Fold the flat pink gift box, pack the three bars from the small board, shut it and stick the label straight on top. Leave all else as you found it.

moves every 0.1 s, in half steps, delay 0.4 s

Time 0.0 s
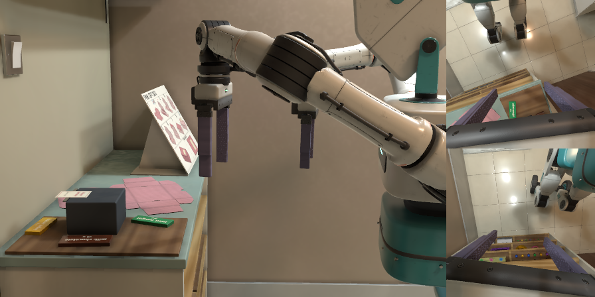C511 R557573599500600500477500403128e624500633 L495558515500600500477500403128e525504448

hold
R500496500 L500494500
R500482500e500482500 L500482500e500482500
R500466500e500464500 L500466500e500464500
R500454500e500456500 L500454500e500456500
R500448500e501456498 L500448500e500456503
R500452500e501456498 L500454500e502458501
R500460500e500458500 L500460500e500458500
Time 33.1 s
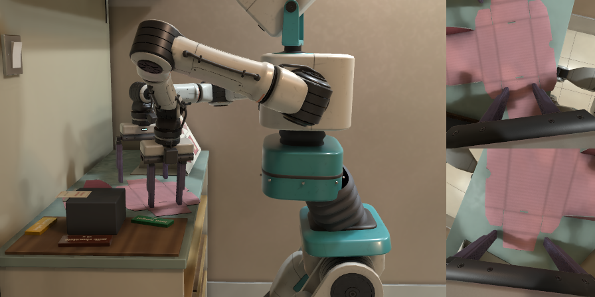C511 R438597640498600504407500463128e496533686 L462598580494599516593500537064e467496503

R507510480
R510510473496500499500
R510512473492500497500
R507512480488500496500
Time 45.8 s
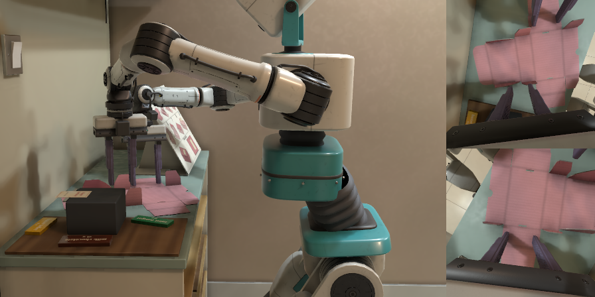C511 R442598631506599485407500464065e498537686 L434583578499600503593500536031e466497510

hold
hold
R500522497 L535506493498500499540
R498522499 L572508486497500498540
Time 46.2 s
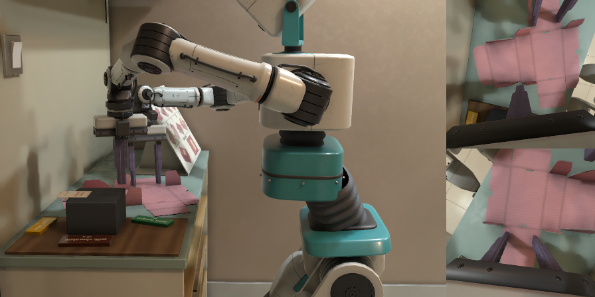C511 R442598631506599485407500464065e498537686 L434583578499600503593500537000e466497511

L586506481494500498540
L585504482494500498540e512472487
L586504483494500495540e513470492
L581510484494500495540
L555536488497500498540
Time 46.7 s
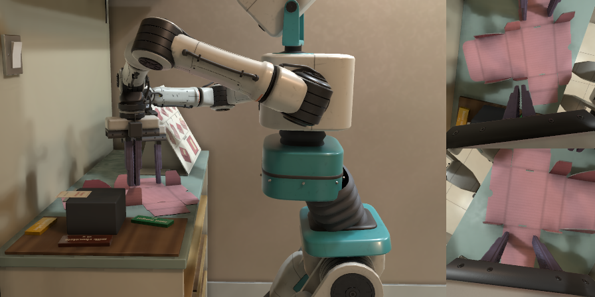C511 R442598631506599485407500464065e498537686 L444584576499600501593500536017e467495508

L528560496500500497540
L508564499500500497522
L500552500
L497536500
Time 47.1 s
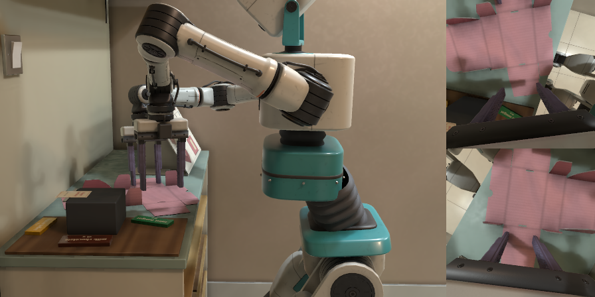C511 R442598631506599484407500464065e498537686 L462586572500600497593501536096e470489506

L497524500
L498514503
L496510505
L492510514
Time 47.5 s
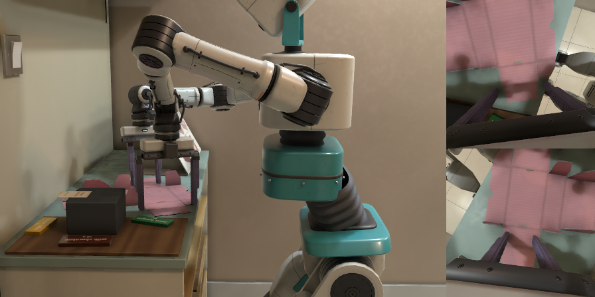C511 R442598631506599484407500464065e498537686 L465598571501600497593500537128e467494508

L489510522
L486510529
L487512528506500502500
L489512522513500507500
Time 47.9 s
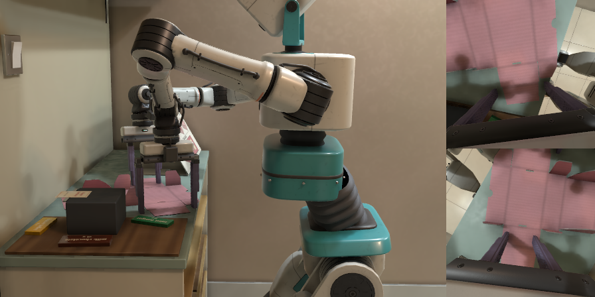C511 R442598631506599485407500464065e498537686 L465599571501600497593500536128e467496508

L490510517519498509500
L489510515521496508500
L492508514521496508500
L492504514517496507500
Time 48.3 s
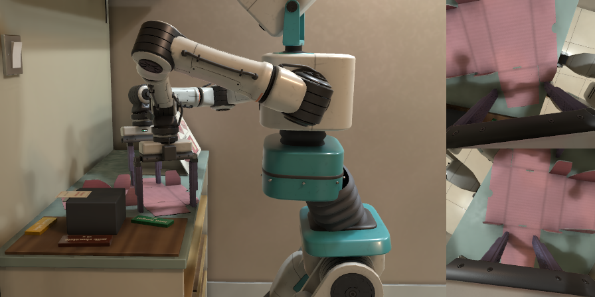C511 R442598631506599485407500464065e498537686 L464599574502600496593500536128e466497511

L491500513
L491496513
L491492513502494501500
L491488513500494500500
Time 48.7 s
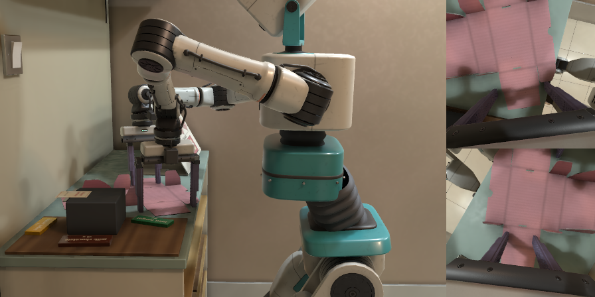C511 R441598631506599485407500464065e498537686 L464599575497600508594500535128e467496504

L489484515498496499500e503486517
L487482518497496500500e503486520
L486480519497494500500e501490518
L484478525
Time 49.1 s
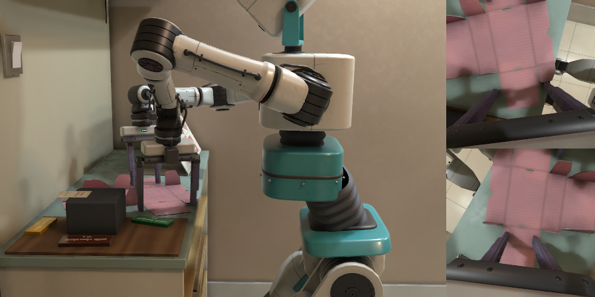C511 R441598631506599485407500463065e498537686 L464598575497599510594500535128e467496503

L482480531
L479486539
L481492540502496504500
L482500541508498506500
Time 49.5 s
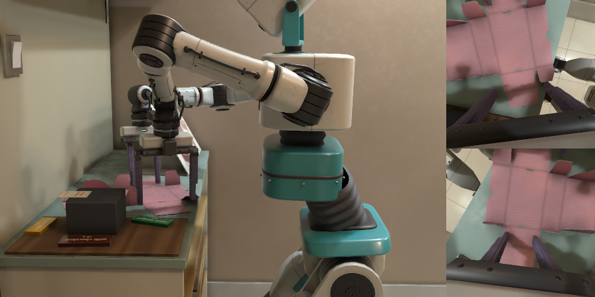C511 R441598632506599485407500463065e498537686 L463594577499600505594499534128e468494506

L483506537517498507500
L488506523514498505500
hold
hold
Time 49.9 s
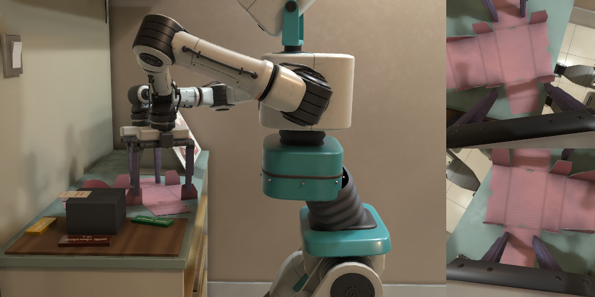C511 R441598632506599485407500463065e498537686 L460591584498600507593500536128e467493511

hold
L492512511509500504500
L488524523520500507500
L489532522520500507500
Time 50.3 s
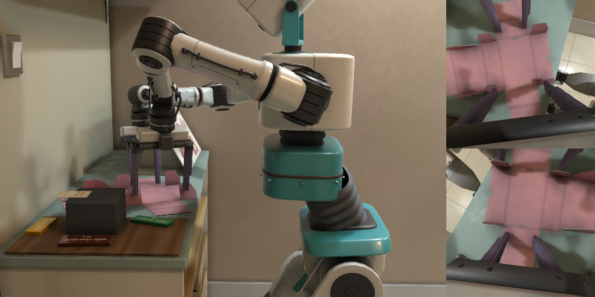C511 R441598632506599485407500463065e498537686 L458592589494599514593500537128e467494511

L491530516515500506500
L496526509509500504500
L498522503
L499520502
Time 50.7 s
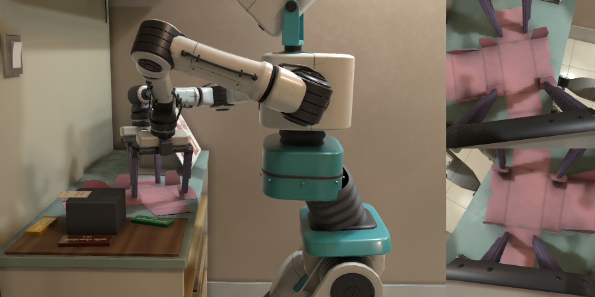C511 R441598632506599485407500463065e498537686 L457594591492597521593500537128e467496509

hold
hold
hold
hold
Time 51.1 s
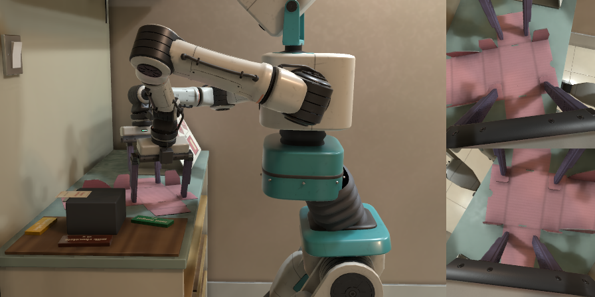C511 R441598632506599485407500463065e498537686 L456598593488595529593500537128e466498507

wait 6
L499518502
L500506500e502494504
L501492496498500499500e506486499
L505474484492500497500
L510464470486500495500
L515472459480500493500
L516482455477500491500
L510468465481500491500
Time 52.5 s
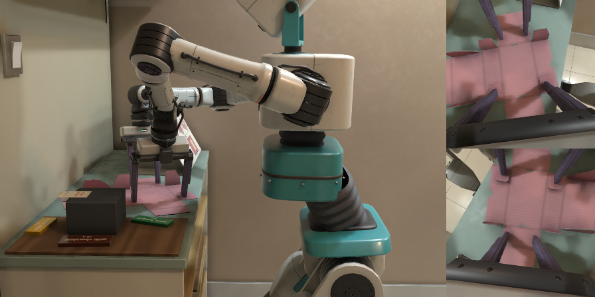C511 R441598632506599485407500463065e498537686 L456597593489595528593500537128e466497507

L500454480487500493460
L474460488492500497460
L450476494497500498460
L438490494498500499460
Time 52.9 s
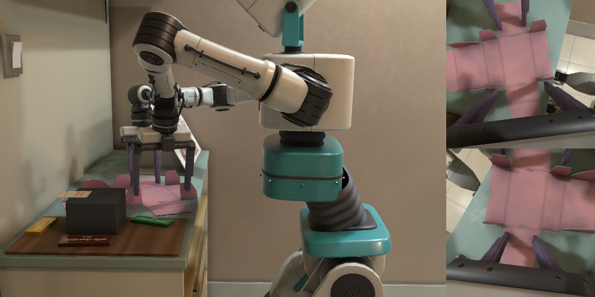C511 R441598632506599485407500463065e498537686 L459591586492598518593500537128e468492506

L436498493500500500460
L436504493496500499460
L434508492494500498460
L436512493492500497460
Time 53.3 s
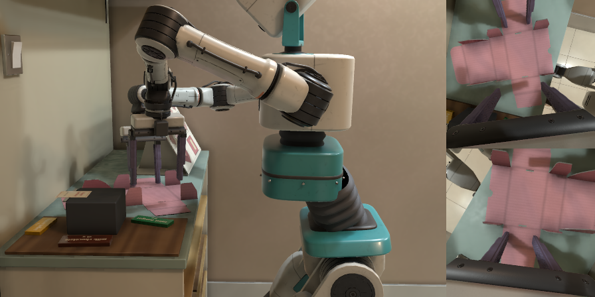C511 R441598632506599485407500463065e498537686 L456582581496599510593500537111e469490505

L439510493491500499500
L461506496
L486504499497500500460
L497502500500500500460e502492504
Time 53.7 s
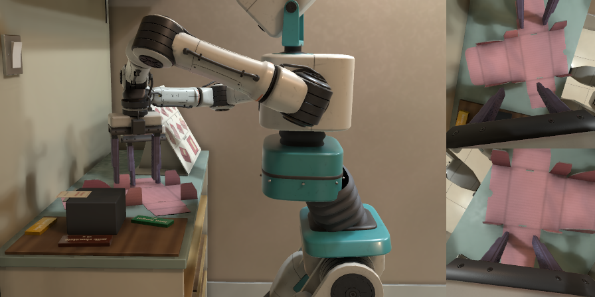C511 R441598632506599485407500463065e498537686 L441582579498600507593500537088e467495507

L499502502500500500460
L499502502500500500460
L498504499500500500480
hold
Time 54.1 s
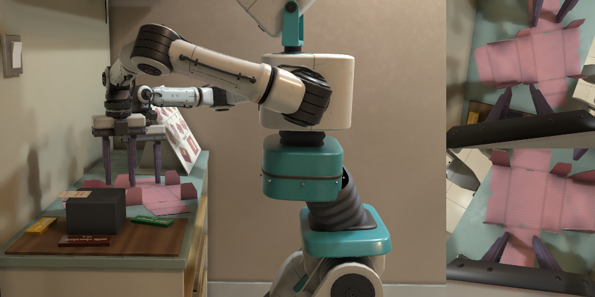C511 R441598631506599485407500463065e498537686 L433583578499600503593500537049e466498511

L497502500
hold
hold
hold
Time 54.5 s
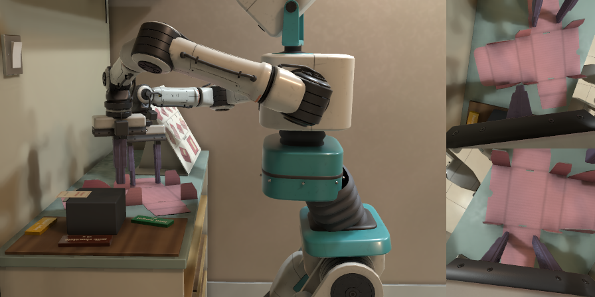C511 R441598631506599485407500463065e498537686 L433583578499600503593500536000e466497511

R500522497 L501522506500498500500
R498522499 L505540511
L513530512500498500500
L519508511
L517498510
L516496509
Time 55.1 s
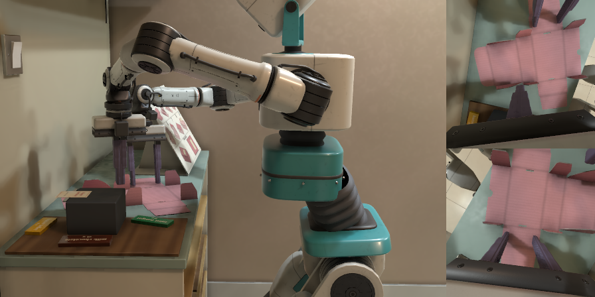C511 R441598631506599485407500463065e498537686 L433585579498600503593500537000e466497512

L516498509503500500500
L517498507509500501500
L520500510513502502500
L525502510513502502500
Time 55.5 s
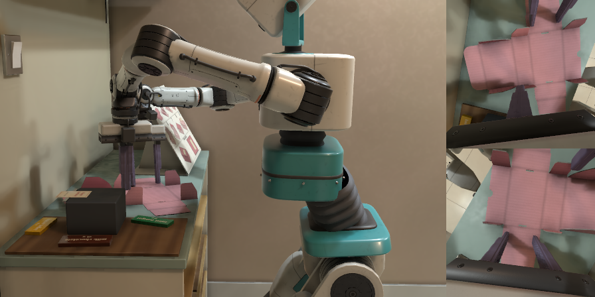C511 R441598631506599485407500463065e498537686 L437588581498600503592501538000e466498513

L528504513513500502500
L528506513513500502500
L527510510512500504500
L526512509510500503500
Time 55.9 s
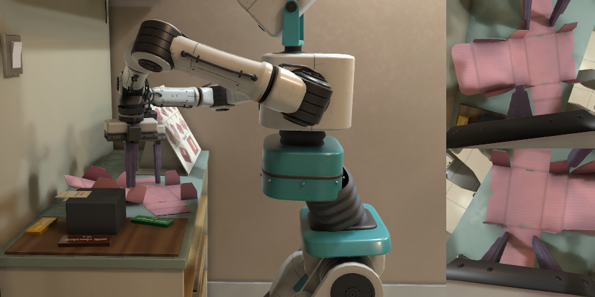C511 R441598631506599485407500463065e498537686 L439586582496600507592501538000e467496509

L524512508509500501500
L524512508506500499500
L524512508
L520514507
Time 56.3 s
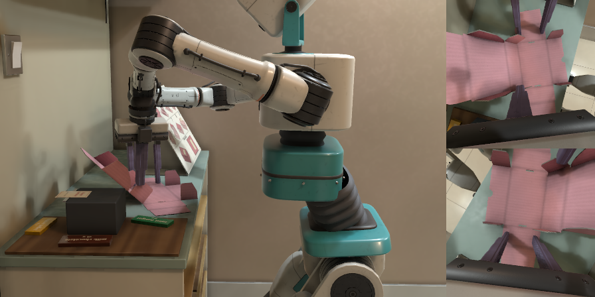C511 R441598631506599485407500463065e498537686 L445585585491598519592501538000e468494504

L512512504
L503510500
L485506494
L468502486497500498500
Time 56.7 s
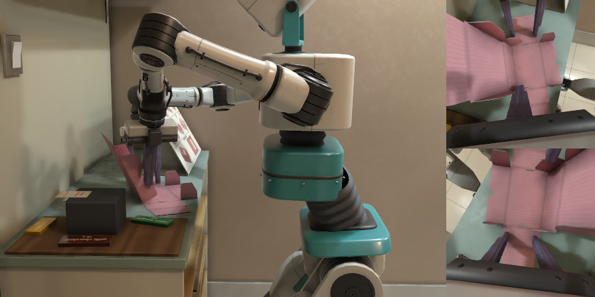C511 R441598631506599485407500463065e498537686 L450586587490597524592501538000e469493502

L457500484489500495500
L460498483481500491540
L481484491481500496540
L506466502485500504540e511464535
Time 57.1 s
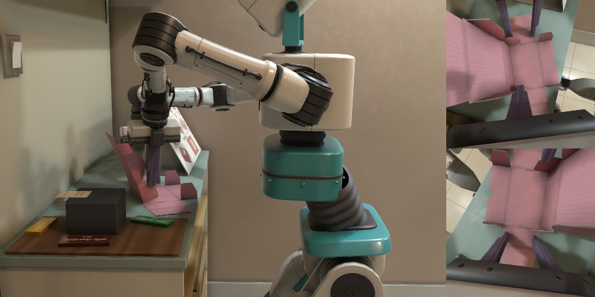C511 R441598631506599485407500463065e498537686 L451586587490597524592500538000e469493502

L529468514487500508540
L546486521487500508540
L552496523488498506540
L554496524488498506540
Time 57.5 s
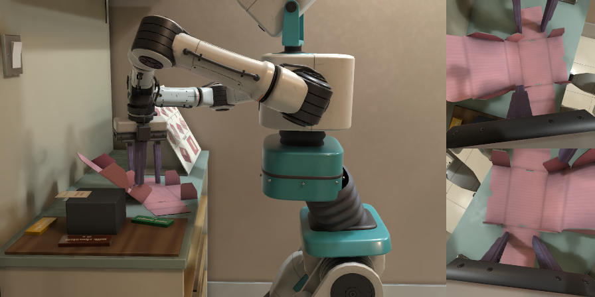C511 R441598631506599485407500463065e498537686 L445584584493599513593501538000e468494506

L554498524488500506540
L550506524490500507530
L533530516
L513550507497500500500
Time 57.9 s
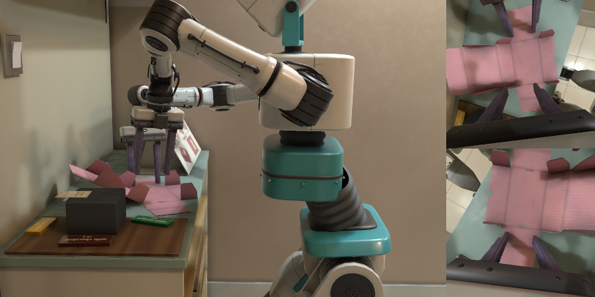C511 R441598631506599484407500463065e498537686 L454579588487599504592510538079e471485516

L502538501
L499514502
hold
hold
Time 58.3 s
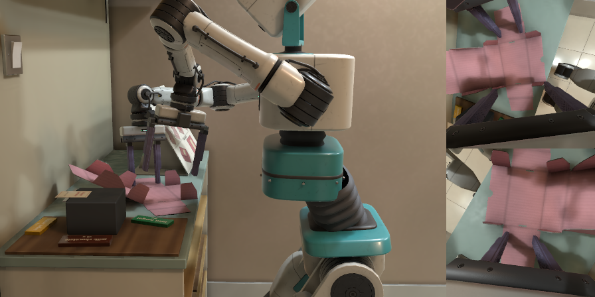C511 R441598631506599484407500463065e497537686 L464581592482598497591518537128e474482527

hold
hold
L491506499
L487510498
L485506497502500497500
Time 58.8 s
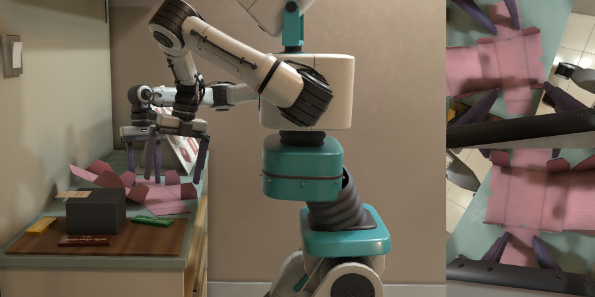C511 R441598631506599484407500463065e498537686 L465586592482598497591518537128e473484528

L484500495502500494500
L479498495503500492500
L477502494503500492500
L474504491503500492500
R500522500 L473504490502500494500
